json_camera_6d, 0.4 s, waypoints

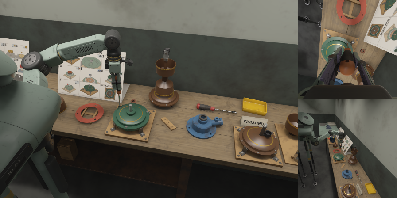R -161 -75 1176, -1 76 65, -6 -65 76, 30. Base. Camera 934, 1 -76 -65
{"arm": {"position": [-0.161, -0.075, 1.176], "rotation": [-0.998, 0.032, -0.047, -0.057, -0.650, 0.758], "gripper": 0.030}, "base": [0.000, 0.000, 0.000]}

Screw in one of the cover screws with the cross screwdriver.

{"arm": {"position": [-0.161, -0.076, 1.180], "rotation": [-0.634, -0.510, 0.581, 0.773, -0.407, 0.486], "gripper": 0.021}, "base": [0.000, 0.000, 0.000]}
